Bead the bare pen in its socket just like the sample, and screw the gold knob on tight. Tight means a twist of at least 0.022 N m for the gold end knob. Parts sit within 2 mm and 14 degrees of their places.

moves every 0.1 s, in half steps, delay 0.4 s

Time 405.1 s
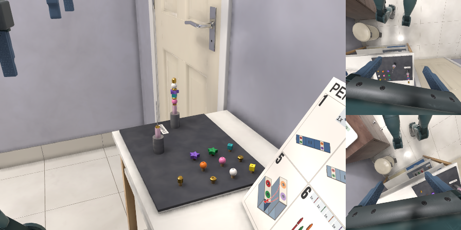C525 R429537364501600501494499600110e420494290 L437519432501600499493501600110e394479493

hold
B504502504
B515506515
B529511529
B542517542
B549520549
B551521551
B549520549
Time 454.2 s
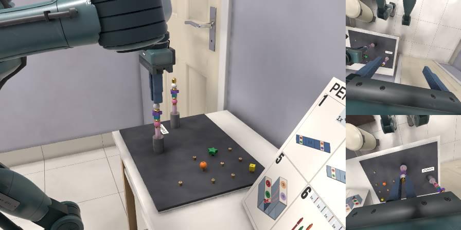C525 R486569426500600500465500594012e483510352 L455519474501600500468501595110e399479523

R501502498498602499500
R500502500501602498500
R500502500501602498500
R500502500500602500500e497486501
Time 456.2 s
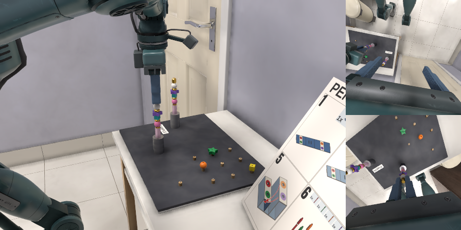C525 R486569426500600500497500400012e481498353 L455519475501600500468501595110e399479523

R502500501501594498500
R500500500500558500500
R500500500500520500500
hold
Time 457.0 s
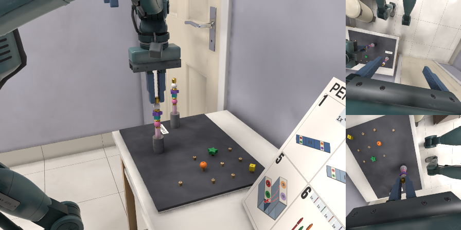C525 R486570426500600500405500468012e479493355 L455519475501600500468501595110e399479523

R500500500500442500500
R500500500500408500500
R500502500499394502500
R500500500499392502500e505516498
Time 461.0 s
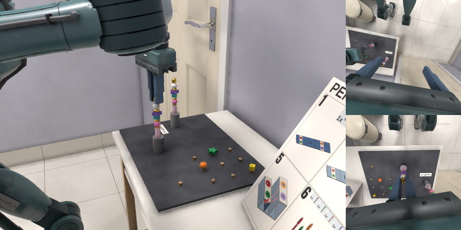C525 R486570426500600500446500584012e484511352 L455519474501600500468501595110e399479523

R500500500498604499500
R500500500499578497500e498490499
R500500500501552498500
R500500500500540500500
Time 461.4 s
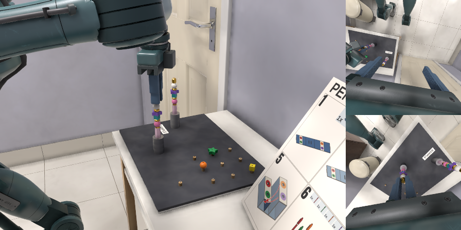C525 R486570426500600500535500594012e483509351 L455519474501600500468501595110e399479523

R500500500500536500500
R500500500500534500500
R500500500500540500500
R500500500500566500500e497486501
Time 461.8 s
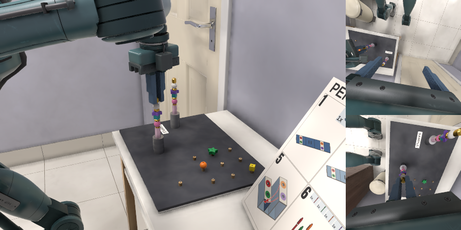C525 R486570426500600500578500562012e483507352 L455519474501600500468501595110e399479523

R500500500501594498500
R500500500499606497500
R500500500498610499500
R500500500500608500500
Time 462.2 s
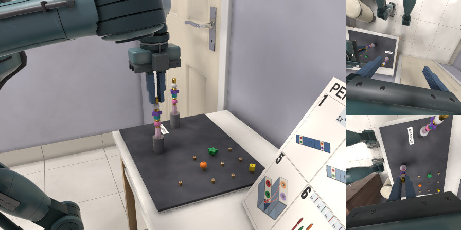C525 R486570426500600500594500535012e483507352 L455519474501600500468501595110e399479523

R500500500501608498500e496484503
R500500500499610497500
R500500500498610499500
R502500501498608499500
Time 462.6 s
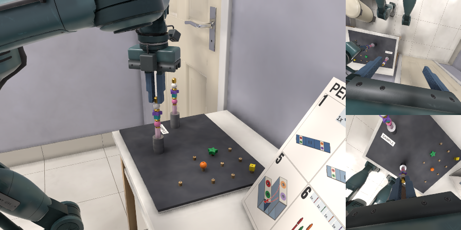C525 R486570426500600500590500457012e482504352 L455519474501600500468501595110e399479523

R502500501499610497500e495480506
R500500500499610497500
R500500500500604500500
R501500498500580500500
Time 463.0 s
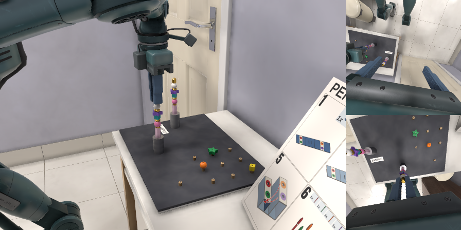C525 R486570426500600500530500405012e482501353 L455519475501600500468501595110e399479523

R500500500500552500500
R500500500500538500500
R500500500500536500500
R500500500501536498500e496488505
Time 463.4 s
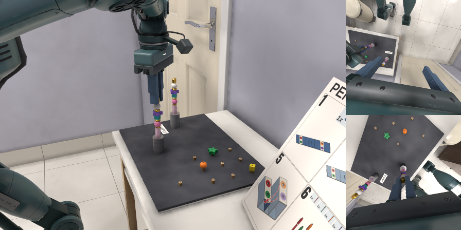C525 R486570426500600500454500411012e481497354 L455519474501600500468501595110e399479523

R500500500501540498500
R500502500500564500500
R502502501500586500500
R502500501498560499500
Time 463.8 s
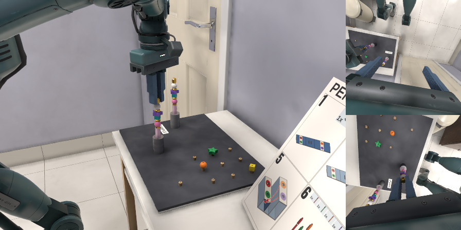C525 R486570426500600500429500430012e480496354 L455519474501600500468501595110e399479523

R501500498498522499500
hold
hold
R500500500500500500500
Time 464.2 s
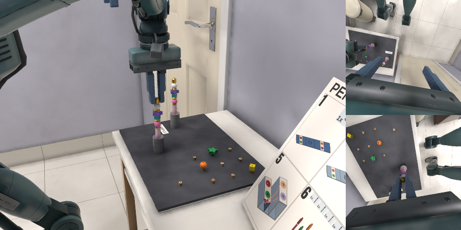C525 R486570426500600500404500472012e479493355 L455519474501600500468501595110e399479523

hold
R500500500500494500509
R500500500500486500500
R500500500500462500500
R500502500500428500500
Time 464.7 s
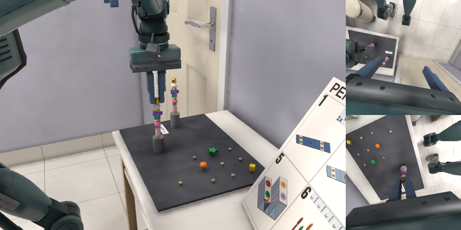C525 R486570426500600500403500476012e479493355 L455519474501600500468501595110e399479523

R500502500500406500500
R499500502502398501500
R498500499499398502500e504512497
R500500500499398502500
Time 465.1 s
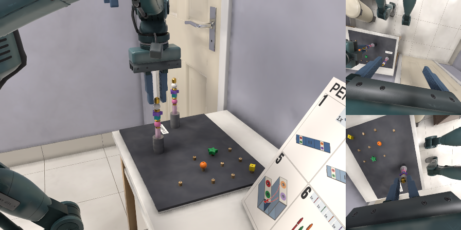C525 R486570426500600500408500462021e479494355 L455519474501600500468501595110e399479523

R500500500500398500500
R500500500502398501500
R500500500501398503500
R500500500500398500500
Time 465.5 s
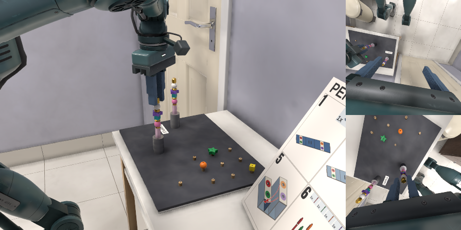C525 R486570426500600500458500409021e481497354 L455519474501600500468501595110e399479523

R500500500500398500500e503510499
R500500500500398500500
R500500500500398500500
R500500500501398503500
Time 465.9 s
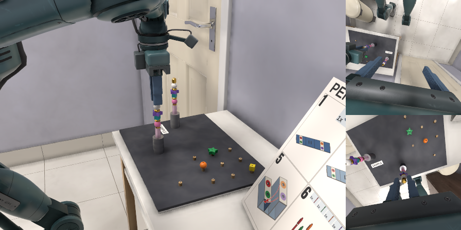C525 R486570426500600500533500406021e482501353 L455519474501600500468501595110e399479523

R500500500501398503500e502508496
R500500500500398500500
R500500500500398500500
R500500500500398500500
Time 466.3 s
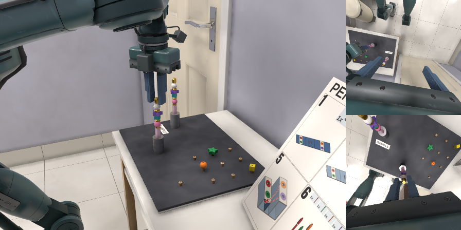C525 R486570426501600500585499447021e482504352 L455519474501600500468501595110e399479523

R502500501500398500500
R500500500499398502500
R500500500499396502500e501506498
R500500500502398501500
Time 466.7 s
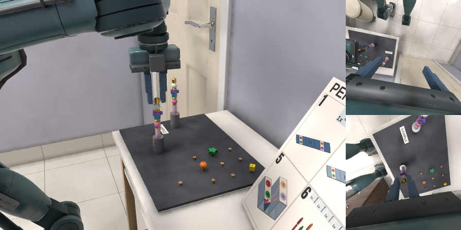C525 R486570426500600500595500531021e483506352 L455519474501600500468501595110e399479523

R500500500502398501500
R499500502499398502500
R501500503500396500500
R499500502500398500500e500500500
